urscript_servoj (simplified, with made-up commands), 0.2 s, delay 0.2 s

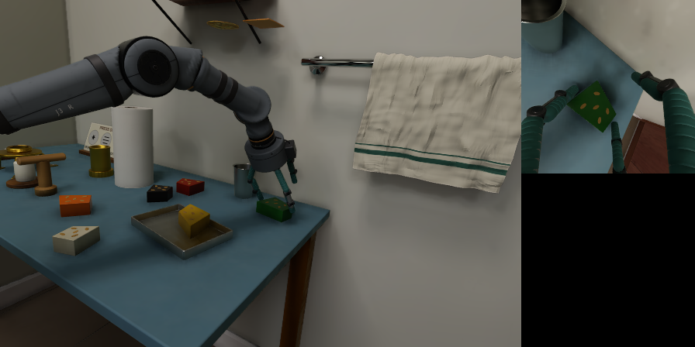R joints 3 19 57 54 -1 42 63, 832 -216 51, 54 -10 -84, 82 -17 55, 114. Torso joints 611. Camera 113 -524 324, 85 46 -26, 49 -87 8
servoj([0.0468, 0.3251, 1.0010, 0.9461, -0.0220, 0.7343, 1.1019])
rq_move(27)
set_torso([0.611])

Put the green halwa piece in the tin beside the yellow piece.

servoj([0.0450, 0.3273, 1.0040, 0.9496, -0.0183, 0.7259, 1.1019])
